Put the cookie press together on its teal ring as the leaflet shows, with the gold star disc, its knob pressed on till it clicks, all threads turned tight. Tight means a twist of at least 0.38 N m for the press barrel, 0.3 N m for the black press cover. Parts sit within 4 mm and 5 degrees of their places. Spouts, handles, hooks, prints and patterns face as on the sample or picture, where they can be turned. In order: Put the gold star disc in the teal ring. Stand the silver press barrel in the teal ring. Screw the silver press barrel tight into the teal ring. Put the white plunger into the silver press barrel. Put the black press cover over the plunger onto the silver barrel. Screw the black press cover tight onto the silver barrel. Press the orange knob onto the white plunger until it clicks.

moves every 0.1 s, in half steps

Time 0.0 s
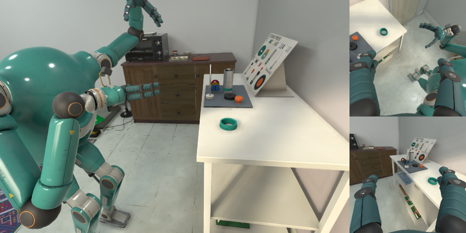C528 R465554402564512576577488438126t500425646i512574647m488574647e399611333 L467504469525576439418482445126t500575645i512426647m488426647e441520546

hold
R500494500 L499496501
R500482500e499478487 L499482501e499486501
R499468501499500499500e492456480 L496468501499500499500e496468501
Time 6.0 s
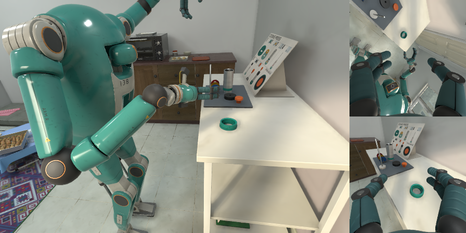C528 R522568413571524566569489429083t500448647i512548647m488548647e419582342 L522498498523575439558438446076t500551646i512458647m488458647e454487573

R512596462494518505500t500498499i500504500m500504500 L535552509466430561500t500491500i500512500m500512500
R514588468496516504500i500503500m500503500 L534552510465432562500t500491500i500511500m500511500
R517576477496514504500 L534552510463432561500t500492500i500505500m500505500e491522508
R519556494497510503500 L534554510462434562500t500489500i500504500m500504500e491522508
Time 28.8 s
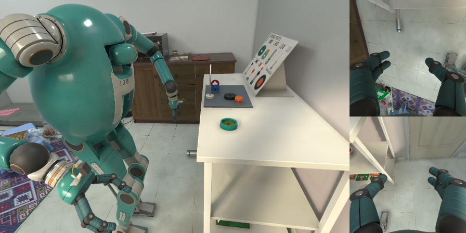C528 R454605328578562487483500401089t500446646i512552647m488552647e339556358 L489652535505595531484531406076t500547645i512454646m488454646e458547567

B500502500
B500505500
B500508499
B501512499
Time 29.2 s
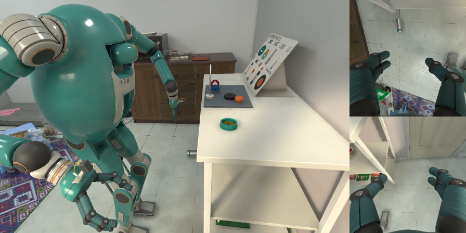C528 R455605330578562487483500401089t500446646i512552647m488552647e339556360 L489651538506595531484531406076t500547645i512454646m488454646e459547569

B501515498
B501518498
B501521498
L500500500 B502525498
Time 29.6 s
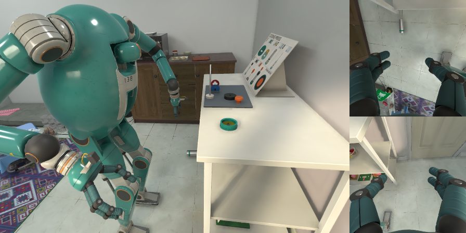C528 R456605338578562486482500402089t500446646i512552647m488552647e341556368 L492651545506595531483531406076t500547645i512454646m488454646e461547576

B502527498
B502529498
B502531497
B502533497
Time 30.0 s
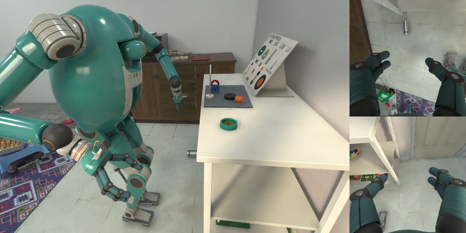C528 R459605350578562486482500402089t500446646i512552647m488552647e343556381 L496651557506595531483531407076t500547645i512454646m488454646e466547588

B502535497
B502536497
B502537496
B502538496
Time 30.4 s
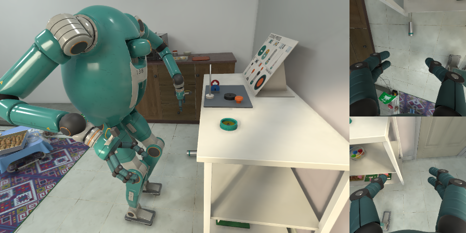C528 R462605366577562485481500402089t500446646i512552647m488552647e347556397 L502651572506595530482531407076t500547645i512454646m488454646e471547603

B502538497
B502538497
B502538496
B503538496
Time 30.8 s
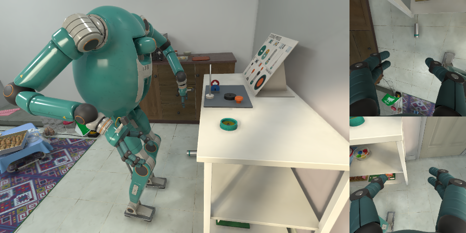C528 R465605382577562484480500402089t500446646i512552647m488552647e350556414 L507651588507595530481531407076t500547645i512454646m488454646e477547619

B503537497
B502536497
R500500500 B502534497
B502532497
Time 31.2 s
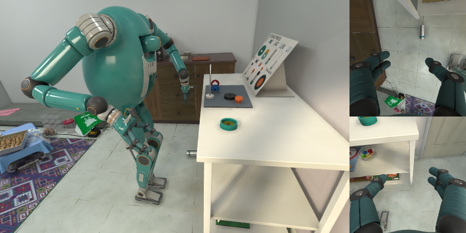C528 R468604397577562483479500402089t500446646i512552647m488552647e354556431 L512652602507595530480531407076t500547645i512454646m488454646e483547634

B502530497
B501528498
B501525498
B501523498
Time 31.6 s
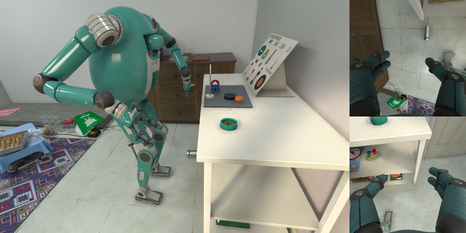C528 R471604408577562483478500402089t500446646i512552647m488552647e357556443 L516652613507595530479531407076t500547645i512454646m488454646e487547645

B501520498
B501517498
B501513499
B501510499
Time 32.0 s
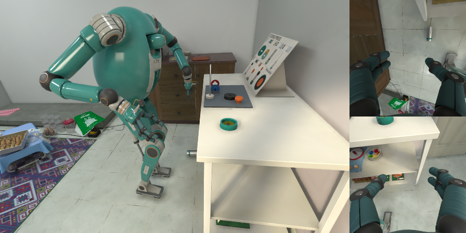C528 R472604414577562482477500403089t500446646i512552647m488552647e359556451 L519652620507595530479531407076t500547645i512454646m488454646e490547652

B501507499
hold
hold
hold
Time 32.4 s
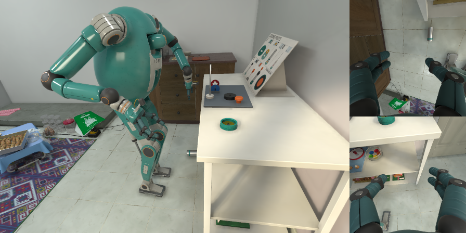C528 R473605415577562482477500403089t500446646i512552647m488552647e359556453 L520651620507595530479531407076t500547645i512454646m488454646e491547654

hold
R499506501 L499506501
R499514501501500501500e503504503 L496514501501500501500e491518502
R497520500e504506504 L493520501e490528504
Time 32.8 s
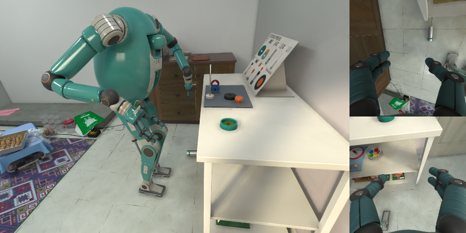C528 R472607415576563483477501403089t500446646i512552647m488552647e360556453 L519654620506595531478531407076t500547645i512454646m488454646e490549654

R497526500e504508504 L493526501500500503500e493532507
R500528500499500501500e504512502 L501528501e495534507
R500534500e506516500 L497538503e497542506
R500538500e504520502 L501540501e497546506
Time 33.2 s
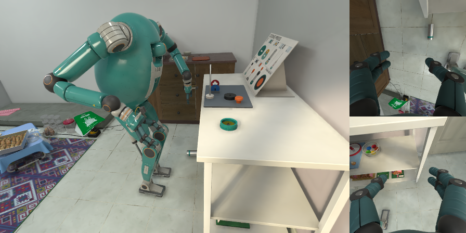C528 R472615415575563482477500403089t500446646i512552647m488552647e361559453 L518662621505595530478531407076t500547645i512454646m488454646e489557655

R500544500e506524500 L503544500e497550503
R500550500e506528500 L500550500e494556500
R500550500e506532500 L501550499e492556500
R501544499e504530499 L503542500e496550501
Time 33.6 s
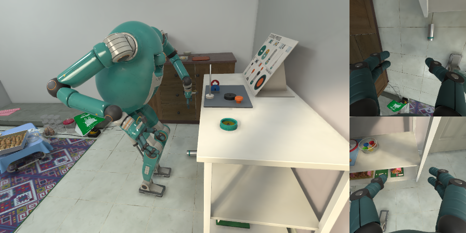C528 R472626416576563483477500403089t500446646i512552647m488552647e362565454 L518672621505595530478531407076t500547645i512454646m488454646e487569655

R503540500e504530499 L503540500e496546501
R500538500e504530499 L503540500e496546501
R500540500e503530500 L501540499e496546501
R500540500e504530499 L501540499e496544501
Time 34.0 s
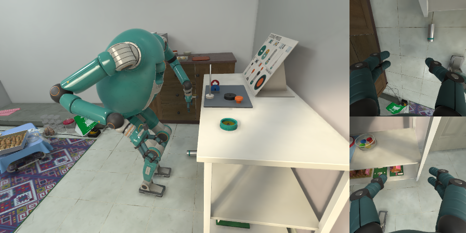C528 R472635416576563482477500403089t500446646i512552647m488552647e363571453 L518681621505595530478531407076t500547645i512454646m488454646e487579655

R501536499e503530500 L501538499e494542500
R501534499e503528500 L501536499e494540500
R501536501e501528499 L501536499e494540500
R501540501e503530497 L500540500e493542498
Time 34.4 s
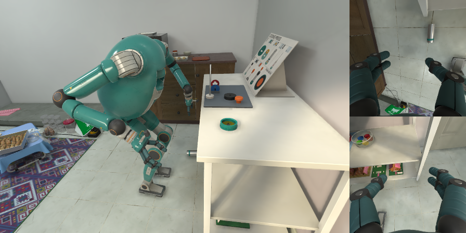C528 R472643416576563482477500403089t500446646i512552647m488552647e364578453 L518690621506595530478531407076t500547645i512454646m488454646e485589655

R500536500e503528500 L500536500e494538500
R500536500499500499500e503528500 L501534501501500499500e494538500
R500538500e503530500 L501536501e494540500
R500538500e503530497 L500538500e494542500
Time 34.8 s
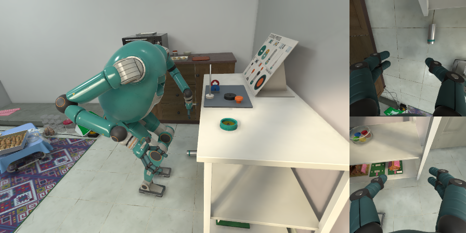C528 R472651415576562482477500403089t500446646i512552647m488552647e364585453 L519698621506595531478531408076t500547645i512454646m488454646e484597655

R501540499e503532497 L501542499e493544498
R501542499e504532499 L501542499e492544497
R500538500e504528499 L500538500e493538498
R500536500e504526499 L500536500e493538498
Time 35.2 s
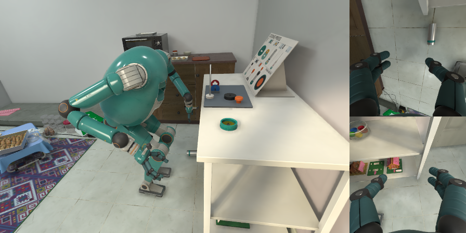C528 R472660415576562482477500403089t500446646i512552647m488552647e365591452 L519706621506595531478531408076t500547645i512454646m488454646e483607654

R500534500e503526497 L500534500e494536500
R500538500e504528496 L500540500e493540498
R500536500e504526496 L501538499e493540498
R500536500e506526497 L500536500e492538500
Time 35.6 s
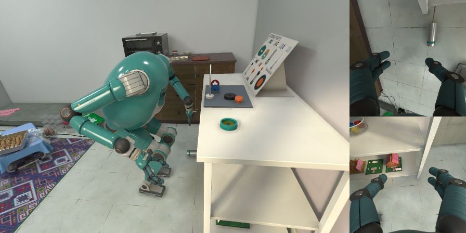C528 R472668415576562482477500403089t500446646i512552647m488552647e366597452 L519715620506595531478531408076t500547645i512454646m488454646e482616654

R500538500e506526497 L500536500e493538501
R500542500e507528496 L500540500e493542498
R500540500e506528495 L500540500e493542498
R500540500e506526495 L500540500e493542498
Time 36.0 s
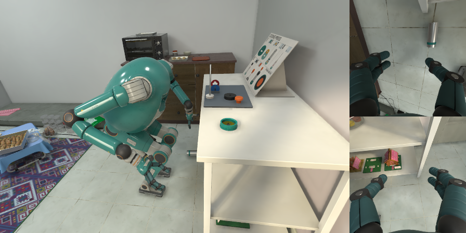C528 R472676415576562482477500403089t500446646i512552647m488552647e367603451 L519723621506595531478531408076t500547645i512454646m488454646e480625653

R500538500e506524495 L500538500e492542500
R500538500e506524495 L501538499e492542500
R501538499e507524493 L500540500e493542498
R500538500e507524493 L501538501e492542500
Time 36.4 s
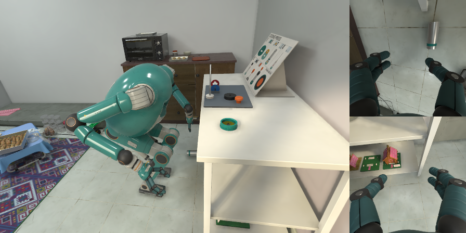C528 R473685415576562482477500403089t500446646i512552647m488552647e369609450 L519732621506595531478531408076t500547645i512454646m488454646e479634653

R500542500e509524492 L500542500e489546497
R500542500e510524491 L501542499499500499500e487546495
R500538500e510520491 L501538499e489542497
R500536500e509518489 L500536500e489542497
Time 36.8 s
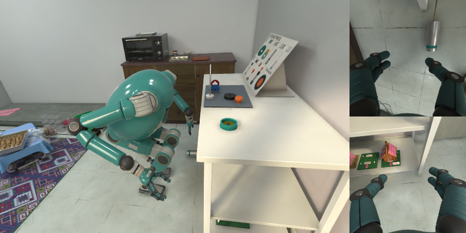C528 R473694415576562482477500403089t500446646i512552647m488552647e371613448 L519741620506595530478531407076t500547645i512454646m488454646e476644652

R500538500e510520488 L500538500e486546494
R500538500501500499500e512520489 L501538499e483548494
R501534499e510516488 L501534501e483546494
R501528499e512510486 L501530501e482542495
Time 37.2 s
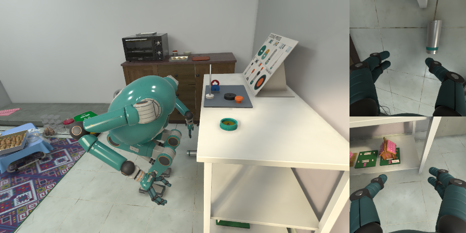C528 R473702415576562483478500403089t500446646i512552647m488552647e373618445 L519748621506595530478531407076t500547645i512454646m488454646e473654651

R501522501499500499500e509508489 L501522499e481534491
R500516500e506506495 L500516500501500499500e478528488
R499510499e503504497 L500510500e477522486
R500504500 L500506500e482514489
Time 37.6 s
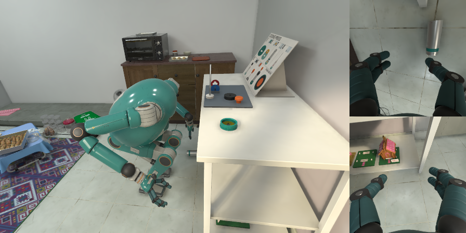C528 R473704415577562482477500403089t500446646i512552647m488552647e375619443 L520751620507595530479531407076t500547645i512454646m488454646e468661649

Le490506495
R500502500
hold
hold
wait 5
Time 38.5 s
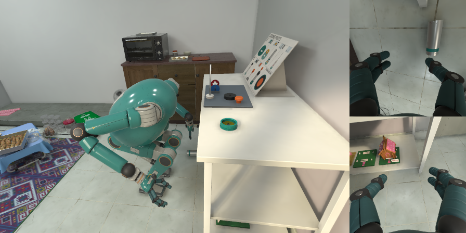C528 R473704415577562482477500403089t500446646i512552647m488552647e375619443 L520751620507595530479531407076t500547645i512454646m488454646e467661648

hold
L502516487497498500500t500499500i500501500m500501500
L505532473497496500500t500495500i500504500m500504500
L509550457496492501500t500498500i500502500m500503500
L511566444493490501500t500495500i500504500m500504500
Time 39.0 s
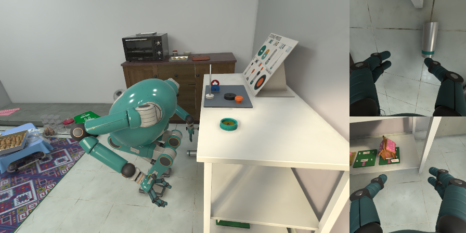C528 R473704415577562482477500403089t500446646i512552647m488552647e375619443 L521758615506596529482529406071t500544645i512456646m488457646e468668643

L511576438493488501500t500501500i500501500m500501500e520564444
L513578440494488500500e523560442
L511574455496492501500t500501500i500499500m500499500e519548447
L507568475496494501500e515534460
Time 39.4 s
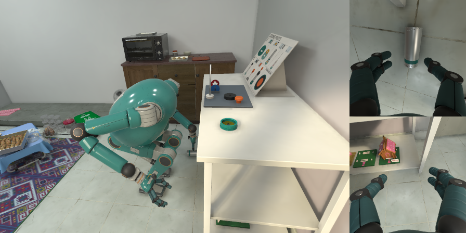C528 R473704415577562482477500403089t500446646i512552647m488552647e375619443 L523775602503597525489525404070t500544645i512458646m488458646e473681630

L505554493e512520475
L501540504
L500522506
hold
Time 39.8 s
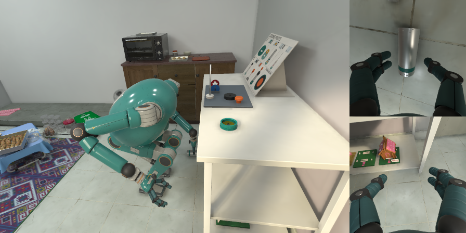C528 R473704415577562482477500403089t500446646i512552647m488552647e375619443 L524784602502597524490524403070t500544645i512457646m488457646e475684626

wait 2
L500500500
L500502500i500501500m500501500
L501516504t500495500i500504500m500504500
L504530507t500498500i500502500m500502500
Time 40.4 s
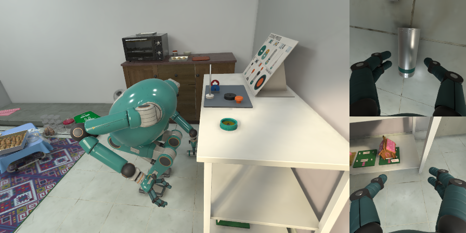C528 R473704415577562482477500403089t500446646i512552647m488552647e375619443 L524785602503597524490524403069t500543645i512458646m488458646e475685626

L504536507500502500500t500493500i500505500m500505500
L502536509t500501500i500501500m500500501
L500536508t500501500i500499500m500499500
L501530507i500499500m500499500
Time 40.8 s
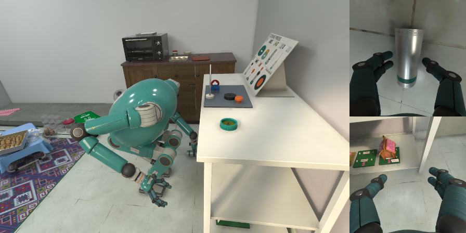C528 R473704415577562482477500403089t500446646i512552647m488552647e375619443 L524793604503597524489524403064t500541646i512460646m488460647e477687623

L501516504i500499500
hold
L500500500
Lt500496500i500504500m500504500
Lt500495500i500505500m500505500
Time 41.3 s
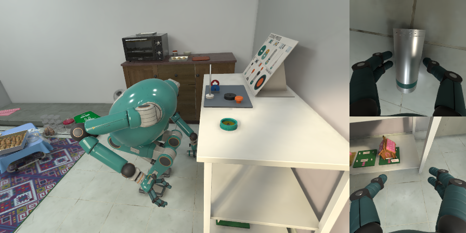C528 R473705415577562482477500403089t500446646i512552647m488552647e375619443 L524796605503597524489524404064t500541646i512460646m488460647e478688622

Lt500495500m500505500
Lt500495500i500505500m500505500
Lt500495500i500505500m500505500
Lt500495500i500505500m500505500
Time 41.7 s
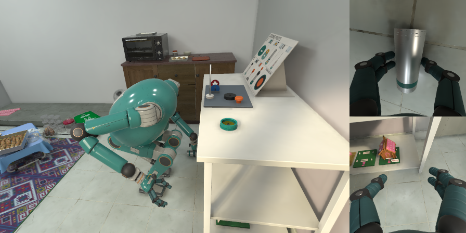C528 R473705415577562482477500403089t500446646i512552647m488552647e375619443 L524796605503597524489524404053t500535646i512466647m488466647e478688622

Lt500501500i500505500m500505500
Lt500493498i500505499m500505499
Lt500479494i500515497m500515497
Lt500465487i500523493m500524493
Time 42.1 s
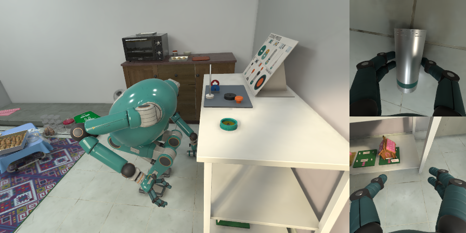C528 R473705415577562482477500403089t500446646i512552647m488552647e375619443 L524796605503597524489524404049t500534645i512468646m488468647e478688622

Lt500463485i500527491m500527491
Lt500464486i500529491m500529491
L500500500
Lt500465486
hold
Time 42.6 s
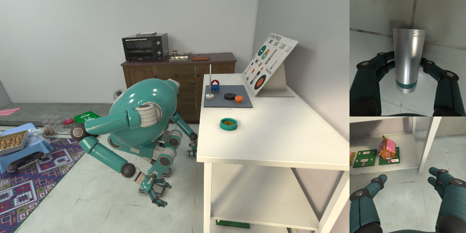C528 R473705415577562482477500403089t500446646i512552647m488552647e375619443 L524796605503597524489524404046t500532644i512468646m488468647e478688622

L500496500
L496482501
L491466502e488484525
L486454502e481478533
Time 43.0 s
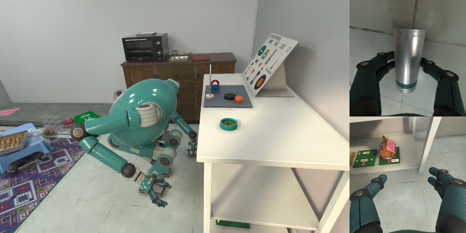C528 R473705415577562482477500403089t500446646i512552647m488552647e375619443 L523790605503597524489524404046t500532644i512468646m488468647e476686624

L483444502e474474534
L477434505497500500500e467466538
L473426506494500500500e464458544
L466420507493500501500e461450546
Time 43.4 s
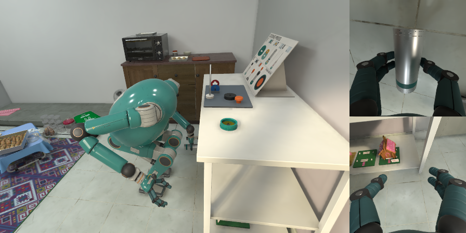C528 R473705415577562482477500403089t500446646i512552647m488552647e375619443 L518775606503598521489521403046t500532644i512468646m488468647e470679633

L463416507491500502500e461444546
L466420507493500501500e465444542
L470432506493500501500
L477450505
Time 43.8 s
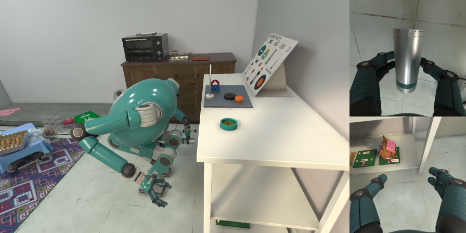C528 R473705415577562482477500403089t500446646i512552647m488552647e375619443 L510759607502599515490515402046t500532644i512468646m488468647e462667642

L484466504497500500500
L493482501
hold
hold
hold
